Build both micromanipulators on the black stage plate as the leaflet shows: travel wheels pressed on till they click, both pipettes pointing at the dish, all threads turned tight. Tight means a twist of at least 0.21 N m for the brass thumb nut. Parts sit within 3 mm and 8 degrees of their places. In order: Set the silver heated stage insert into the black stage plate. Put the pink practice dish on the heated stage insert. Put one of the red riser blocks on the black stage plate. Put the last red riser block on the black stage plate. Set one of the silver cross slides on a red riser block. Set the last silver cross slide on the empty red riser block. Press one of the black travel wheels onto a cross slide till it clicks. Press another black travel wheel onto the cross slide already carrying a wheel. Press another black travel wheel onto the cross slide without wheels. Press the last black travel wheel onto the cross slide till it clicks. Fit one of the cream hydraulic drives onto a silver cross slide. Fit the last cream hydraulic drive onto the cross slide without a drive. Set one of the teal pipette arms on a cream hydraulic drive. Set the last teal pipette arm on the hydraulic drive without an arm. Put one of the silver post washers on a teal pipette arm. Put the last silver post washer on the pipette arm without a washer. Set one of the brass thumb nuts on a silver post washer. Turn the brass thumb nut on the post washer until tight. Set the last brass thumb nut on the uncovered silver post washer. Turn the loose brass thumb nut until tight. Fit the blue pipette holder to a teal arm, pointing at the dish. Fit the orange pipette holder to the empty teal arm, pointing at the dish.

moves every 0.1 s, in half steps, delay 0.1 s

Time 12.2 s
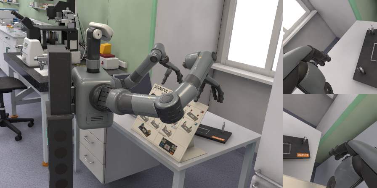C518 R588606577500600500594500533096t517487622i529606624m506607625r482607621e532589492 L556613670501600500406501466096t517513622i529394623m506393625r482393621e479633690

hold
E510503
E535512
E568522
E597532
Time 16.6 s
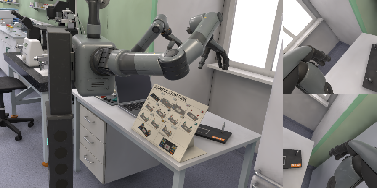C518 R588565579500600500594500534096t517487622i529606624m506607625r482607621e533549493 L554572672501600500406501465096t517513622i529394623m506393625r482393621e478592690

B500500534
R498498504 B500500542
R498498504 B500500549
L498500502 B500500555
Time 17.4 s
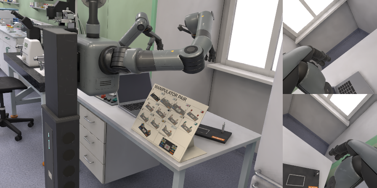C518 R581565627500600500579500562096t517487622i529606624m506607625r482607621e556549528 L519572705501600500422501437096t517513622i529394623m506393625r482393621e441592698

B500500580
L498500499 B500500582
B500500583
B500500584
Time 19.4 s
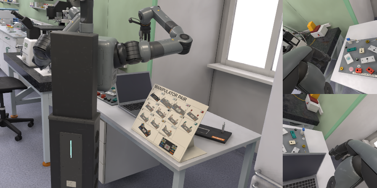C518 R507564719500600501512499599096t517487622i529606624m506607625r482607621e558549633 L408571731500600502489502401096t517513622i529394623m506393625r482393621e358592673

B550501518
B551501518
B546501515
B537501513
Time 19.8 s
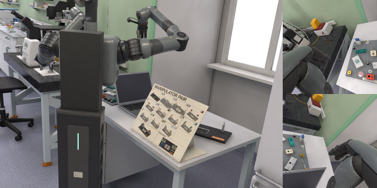C518 R500566749500600500506500600096t517487622i529606623m506607625r482607621e557549661 L401573755500600500495500400096t517513622i529394623m506393625r482393621e355592690

B522500507
B508500500
B500500493
B499500486
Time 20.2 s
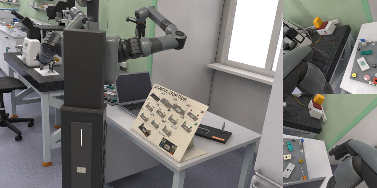C518 R500565752500600500506500600096t517487622i529606623m506607625r482607621e557549668 L401572758501600500495501400096t517513622i529394623m506393625r482393621e355592695

B500500478
R504502502 B500500470
B500500463
L503500501 B500500456
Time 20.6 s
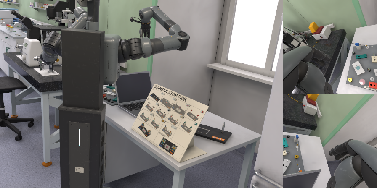C518 R512565746500600500514500599096t517487622i529606623m506607625r482607621e562549657 L414572761501600500486501401096t517513622i529394623m506393625r482393621e362592702

R502498496 B500500449
R502498496 B500500443
L502498499 B500500438
L503500500 B500500433
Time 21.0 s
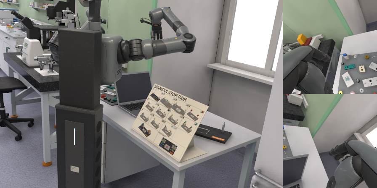C518 R533565732500600500531500595096t517487622i529606623m506607625r482607621e567548636 L439572762501600501470501405096t517513622i529394623m506393625r482393621e378592713

R501500499 B500500428
B500500424
B500500421
B500500418
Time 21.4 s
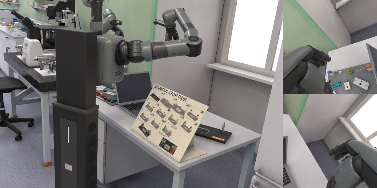C518 R557565708500600500551500586096t517487622i529606623m506607625r482607621e569548607 L473572759501600500450501414096t517513622i529394623m506393625r482393621e402592724

B500500416
R500500500 L500500500 B500500415
B500500415
B500500416
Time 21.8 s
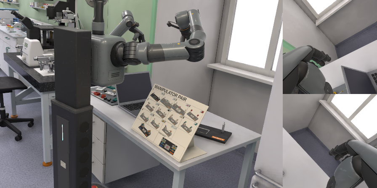C518 R580565671500600500573500568096t517487622i529606623m506607625r482607621e564548574 L512572743501600500427501431096t517513622i529394623m506393625r482393621e431592730

B500500417
B500500419
B500500422
B500500426
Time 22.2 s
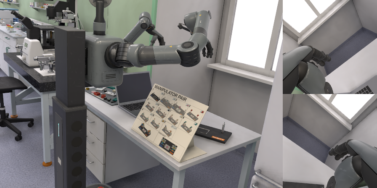C518 R589565635500600500587500549096t517487622i529606623m506607625r482607621e551549545 L541572722501600500413501450096t517513622i529394623m506393625r482393621e460592728

B500500430
B500500435
B500500442
B500500448
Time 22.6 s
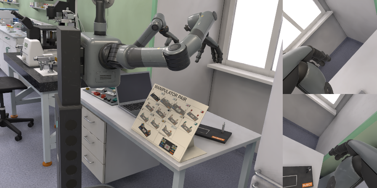C518 R591565609500600500594500533096t517487622i529606623m506607625r482607621e535549524 L558572703501600500406501466096t517513622i529394623m506393625r482393621e482592722

R498500502 L498500502 B500500454
B500500460
L498500502 B500500468
R500498502 B500500476
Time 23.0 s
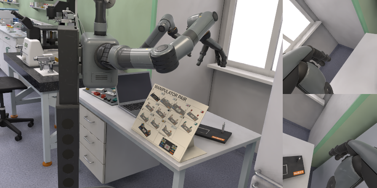C518 R589565591500600500598500522096t517487622i529606623m506607625r482607621e524549513 L569572688501600500403501478096t517513622i529394623m506393625r482393621e495592716

R501498504 L499500502 B500500484
R500500506 L497500505 B500500491
hold
hold
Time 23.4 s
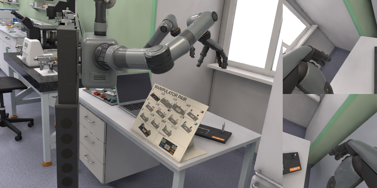C518 R589565587500600500598500518096t517487622i529606623m506607625r482607621e521549511 L571572684501600500402501481096t517513622i529394623m506393625r482393621e498592714

hold
hold
R490496486
R478490469500502500500
R463482444500504500500
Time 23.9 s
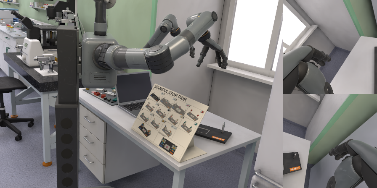C518 R587565584500600500598500518096t517487622i529606623m506607625r482607621e518548508 L571572684501600500402501481096t517513622i529394623m506393625r482393621e498592714

R449476425500506500500
R440472409500506500500
R436470400501508502500
R432470401501510502500
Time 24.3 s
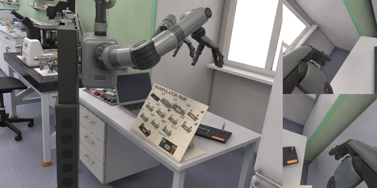C518 R577560568501600500599499514096t517487622i529606623m506607625r482607621e495538497 L571572684501600500402501481096t517513622i529394623m506393625r482393621e498592714

R433468405501510502500e328408502
R433466405501508502500e342436521
R434466401500510500500e362476521
R435470396500510500500e395516510
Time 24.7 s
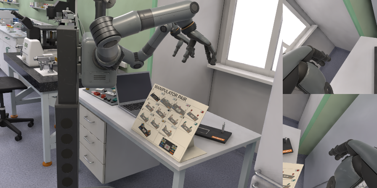C518 R560552545501600500600499506096t517487622i529606623m506607625r482607621e460524500 L570572684501600500402501481096t517513622i529394623m506393625r482393621e498592714

R437468396501508502500e422544496
R439472403501508502500e443556491
R444476414499506502500e465562487
R457480437499504502500e496566480
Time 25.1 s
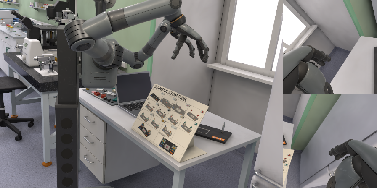C518 R548547526501600501600499501096t517487622i529606623m506607625r482607621e446536499 L571572684501600500402501481096t517513622i529394623m506393625r482393621e498592714

R473486458e520566475
R490494480e524540483
R500498492e517512493
hold
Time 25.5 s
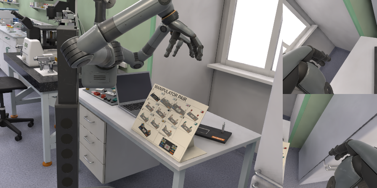C518 R543544518501600501600499499096t517487622i529606623m506607625r482607621e449545495 L571572684501600500402501481096t517513622i529394623m506393625r482393621e498592714

hold
hold
hold
E493501
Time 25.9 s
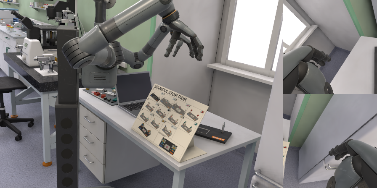C518 R543544518500600501600500499096t517487622i529606623m506607625r482607621e449545495 L570572684501600500402501481096t517513622i529394623m506393625r482393621e498592714

E471505
L500500500 E440510
E414514
E405516
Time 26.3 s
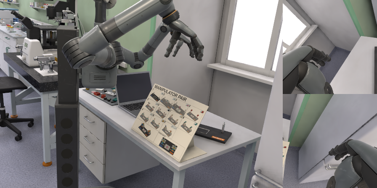C518 R543544518500600500600500499096t517487622i529606623m506607625r482607621e449545495 L571572684501600500402501481096t517513622i529394623m506393625r482393621e498592714

E418514
E448509
hold
hold
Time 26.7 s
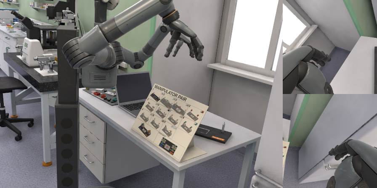C518 R543544518500600500600500499096t517487622i529606623m506607625r482607621e449545495 L571572684501600500402501481096t517513622i529394623m506393625r482393621e498592714

hold
hold
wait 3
Lr500502501
Lr502525501
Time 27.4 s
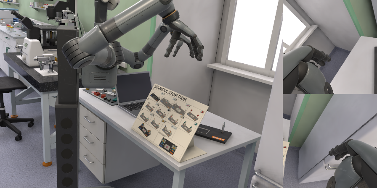C518 R543544518500600500600500499096t517487622i529606623m506607625r482607621e449545495 L571572684501600500402501481096t517513622i529394623m506393625r482393621e498592714

Lr505554485
Lr504558459
Lr502537448
hold
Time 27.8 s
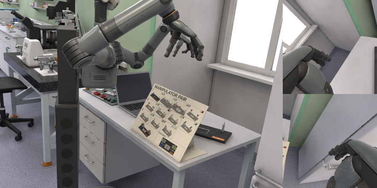C518 R543544518500600500600500499096t517487622i529606623m506607625r482607621e449545495 L571572684501600500402501481096t517513622i529394623m506393625r487458583e498592714

hold
Lr500500495
L500500506t500497501i500503501m500503500
L504500524t500492502i499508501m500509500e487490521
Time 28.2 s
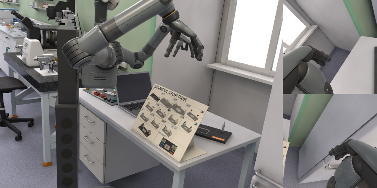C518 R543544518500600500600500499096t517487622i529606623m506607625r482607621e449545495 L571572685501600500402501481096t517511622i529396624m506395625r487460567e498592714

L509504547t500488502i499511501m500512500e470478543
L510516579t500490501i499512500m500512500e444466569
L510526605t500496500i500499500m500501500e430470571
L505532620t500488501i500504501m500505500r500500499e433490551
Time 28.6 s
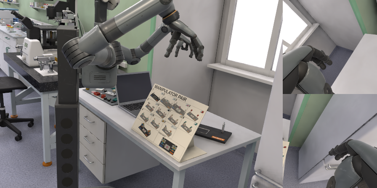C518 R543544518500600501600500499096t517487622i529606623m506607625r482607621e449545495 L573576703500600500402501481079t517500624i528405625m506405625r487460567e488587727

L501534624499502499500t500500499i500503500m500503500r500499500
L496538622500506500500t500499499i500503499m500505500r500500501
L490538619500506500500t500501499i500502499m500502500r500500501
L480538620500506500500t500488500i500504500m500507499r500500499
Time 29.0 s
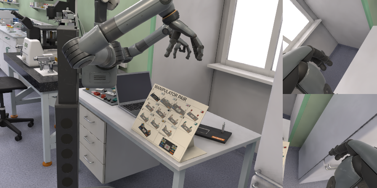C518 R543544518500600501600500499096t517487622i529606623m506607625r482607621e449545495 L572584730500600499401500485070t517496623i528410624m506411625r487460567e476588733

L472540620500506500500t500499500i500501500m500501500r500500499
L463540620501506499500m500499500
L456540615501508499500r500500501
R500500500 L445540610500508500500
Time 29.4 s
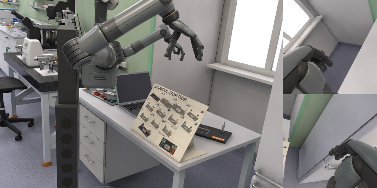C518 R543544518500600501600500500096t517487622i529606623m506607625r482607621e449545495 L563593755501600500400501491068t517495624i527411625m506411624r487460567e465590736

L438540605500508500500m500499500
L431540598500508500500
L422540592500510500500
L415540585501510501500
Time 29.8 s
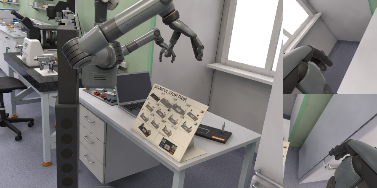C518 R543544518500600501600500499096t517487622i529606623m506607625r482607621e449545495 L547602777501600499400501498069t517496623i527411625m506411624r487460567e455591737

L407540579501508501500
L401538571500508500500
L396538565500510500500
L392538558501510501500
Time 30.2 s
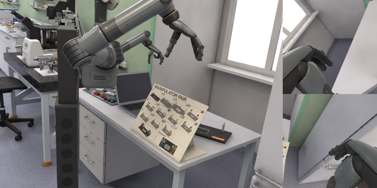C518 R543544518500600501600500499096t517487622i529606623m506607625r482607621e449545495 L525610792501600500400501505069t517496623i527411625m506411624r487460567e444593737

L388538551501510501500
L386536541499510501500
L382536534499510501500
L379536528501510501500
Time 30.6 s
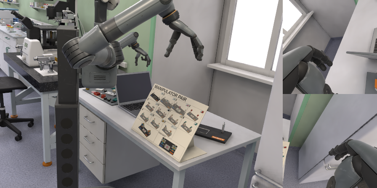C518 R543544518500600501600500499096t517487622i529606623m506607625r482607621e449545495 L500618800501600500401501512069t517496623i527411625m506411624r487460567e433594735

L378536524501508501500
L377536517499508501500
L377534511499508501500
L377536505500508503500
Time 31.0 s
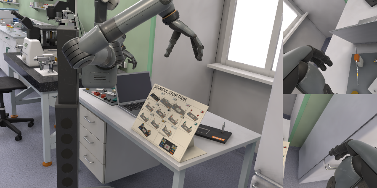C518 R543544518500600500600500499096t517487622i529606623m506607625r482607621e449545495 L476625804501600500402501517069t517496623i527411625m506411624r487460567e422596731

L378536501500508503500
L377536497499508501500
L378538493499506501500
L384538490501504501500
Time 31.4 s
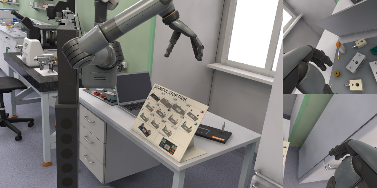C518 R543544518500600500600500499096t517487622i529606623m506607625r482607621e449545495 L446634803501600500403501523069t517496623i527411625m506411624r487460567e413596727

L396536487501504501500
L422528489499504501500
L452520491
L479510495
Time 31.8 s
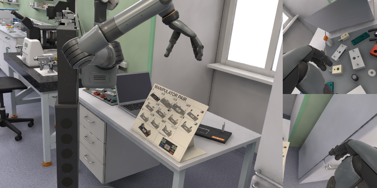C518 R543544518500600500600500499096t517487622i529606623m506607625r482607621e449545495 L432640801501600500403501525069t517496623i527411625m506411624r487460567e408596723

hold
L500500500
hold
L500494500500498500500
L501472501500488500500
